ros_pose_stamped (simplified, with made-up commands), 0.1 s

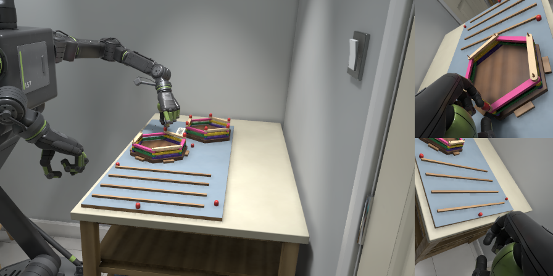R 352 -342 140, 1 0 -100, 76 65 1, 8, tips 18 30 107, 18 64 108, 7 43 74, -10 40 66, -21 39 60. L 451 294 76, 1 -1 -100, -50 86 -1, 8, tips 18 -30 106, 18 -63 107, 7 -44 73, -10 -41 63, -22 -39 58. Base. Camera 760 -1135 557, -9 94 -34, 99 11 5
right_pose: {position: {x: 0.3515, y: -0.3424, z: 0.1402}, orientation: {x: 0.418, y: 0.908, z: 0.003, w: 0.002}}
right_gripper: {position: 0.0083}
right_thumb: {thumb_x: 0.0177, thumb_y: 0.0301, thumb_z: 0.1065}
right_index: {index_x: 0.0178, index_y: 0.0636, index_z: 0.1080}
right_middle: {middle_x: 0.0065, middle_y: 0.0433, middle_z: 0.0741}
right_ring: {ring_x: -0.0097, ring_y: 0.0399, ring_z: 0.0661}
right_little: {little_x: -0.0210, little_y: 0.0391, little_z: 0.0596}
left_pose: {position: {x: 0.4513, y: 0.2937, z: 0.0755}, orientation: {x: -0.260, y: 0.965, z: -0.006, w: 0.001}}
left_gripper: {position: 0.0083}
left_thumb: {thumb_x: 0.0177, thumb_y: -0.0303, thumb_z: 0.1063}
left_index: {index_x: 0.0178, index_y: -0.0633, index_z: 0.1069}
left_middle: {middle_x: 0.0067, middle_y: -0.0438, middle_z: 0.0731}
left_ring: {ring_x: -0.0095, ring_y: -0.0409, ring_z: 0.0634}
left_little: {little_x: -0.0215, little_y: -0.0389, little_z: 0.0584}
base: {forward: 0.0000, left: 0.0000, turn_left: 0.000}

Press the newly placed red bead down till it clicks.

right_pose: {position: {x: 0.3512, y: -0.3427, z: 0.1401}, orientation: {x: 0.418, y: 0.908, z: 0.003, w: 0.002}}
right_gripper: {position: 0.0085}
right_thumb: {thumb_x: 0.0177, thumb_y: 0.0307, thumb_z: 0.1058}
right_index: {index_x: 0.0173, index_y: 0.0628, index_z: 0.1080}
right_middle: {middle_x: 0.0057, middle_y: 0.0433, middle_z: 0.0737}
right_little: {little_x: -0.0209, little_y: 0.0393, little_z: 0.0600}
left_pose: {position: {x: 0.4498, y: 0.2940, z: 0.0655}, orientation: {x: -0.260, y: 0.966, z: -0.004, w: -0.001}}
left_thumb: {thumb_x: 0.0174, thumb_y: -0.0308, thumb_z: 0.1066}
left_index: {index_x: 0.0177, index_y: -0.0631, index_z: 0.1082}
left_middle: {middle_x: 0.0067, middle_y: -0.0440, middle_z: 0.0728}
left_ring: {ring_x: -0.0105, ring_y: -0.0409, ring_z: 0.0647}
left_little: {little_x: -0.0213, little_y: -0.0389, little_z: 0.0586}
